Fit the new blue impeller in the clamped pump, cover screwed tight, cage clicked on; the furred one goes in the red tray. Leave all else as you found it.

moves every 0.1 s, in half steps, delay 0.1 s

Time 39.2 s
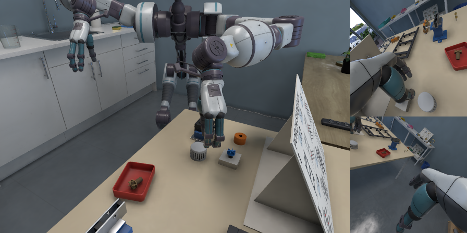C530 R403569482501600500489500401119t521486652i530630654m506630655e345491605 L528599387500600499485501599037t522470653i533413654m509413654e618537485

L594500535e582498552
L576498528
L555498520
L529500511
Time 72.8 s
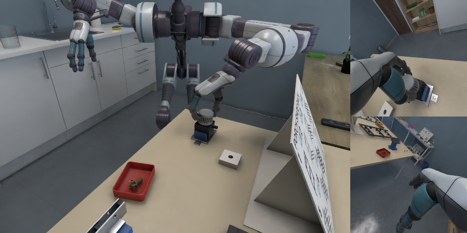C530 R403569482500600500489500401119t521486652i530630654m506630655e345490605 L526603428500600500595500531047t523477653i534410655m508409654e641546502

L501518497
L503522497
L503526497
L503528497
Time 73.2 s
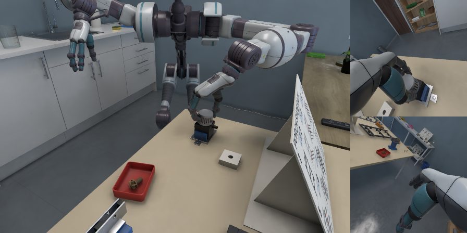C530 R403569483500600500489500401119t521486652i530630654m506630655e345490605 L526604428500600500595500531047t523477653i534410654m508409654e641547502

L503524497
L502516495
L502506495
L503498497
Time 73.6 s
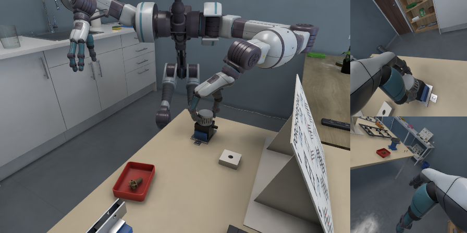C530 R403569483500600500489500401119t521486652i530630654m506630655e345490605 L526604428500600500595500531047t523477653i534410655m508409654e641547502

L503492497
L503490497
Le500490500
hold
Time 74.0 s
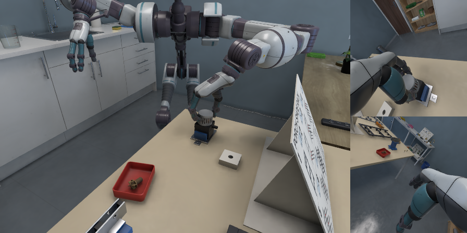C530 R403569482500600500489500401119t521486652i530630654m506630655e345490605 L526603428500600501595500531047t523476653i534410655m508409655e641547502

hold
L501496497t500475494i498513497m500513496
L501500497t500491499i499504499m500504499
Lt500501500i500499500m500499500
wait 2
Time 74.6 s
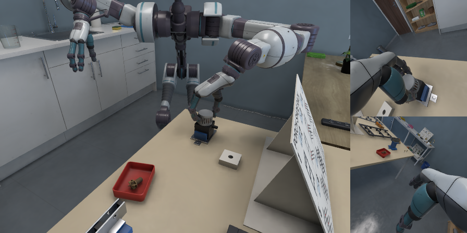C530 R403569482500600500489500401119t521486652i530630654m506630655e345490605 L527603427500600500595500531051t524479653i535408655m509407655e641546502

L501496497t500501500i500499500m500499500
L501480497t500502500i500497500m500497500
L501462497t499506500i499493500m500493500
L500450500t498508500i499490500m500491500
L499444503t498509500i499490500m500491500e500476500
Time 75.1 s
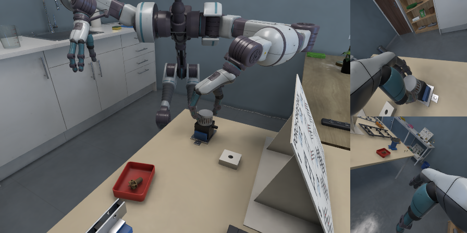C530 R403569482500600500489500401119t521486652i530630654m506630655e345490605 L527598427500600500595500531060t523482654i534403655m509402655e641544502

L498428516t499509500i500491500m500490500e503470503
L498414531t499508500i500492500m500491500e508462509
L495414554m500495500e516466517
L494420570e521466523
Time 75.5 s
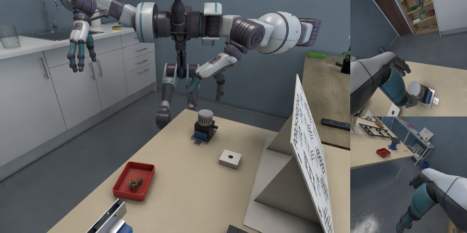C530 R403569482501600500489500401119t521486652i530630654m506630655e345490605 L526583431500600500595500532082t522493654i534391655m509390655e643537504

L493434575e521474523
L493440564e518476521
L496458552e514484516
L496466537e509486511
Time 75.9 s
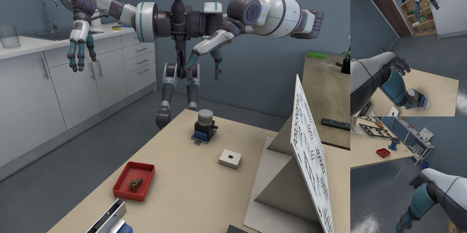C530 R403569483501600500489500401119t521486652i530630654m506630655e345490605 L525569446500600499595500532085t521495654i534389655m509390655e647532509

L498482520
hold
L500500500
hold
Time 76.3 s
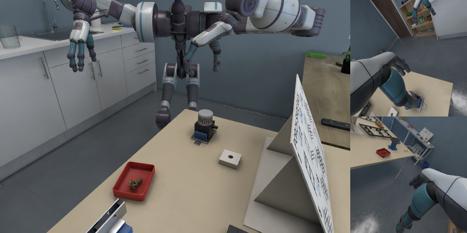C530 R403569482501600500489500401119t521486652i530630654m506630655e345490605 L525566450500600500595500532085t521495654i534389655m509390655e648531509

hold
hold
hold
hold
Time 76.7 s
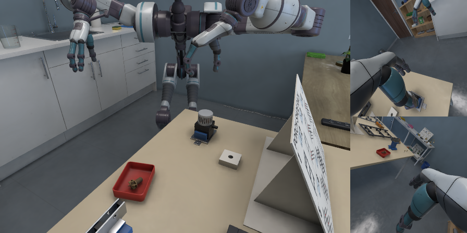C530 R403569482500600500489500401119t521486652i530630654m506630655e345490605 L525566450500600500595500532085t521495654i534389655m509390655e648531509

hold
hold
hold
hold
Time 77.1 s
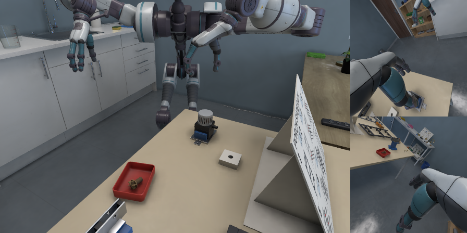C530 R403569482500600500489500401119t521486652i530630654m506630655e345490605 L525566450500600500595500532085t521495654i534389655m509390655e648531509

done
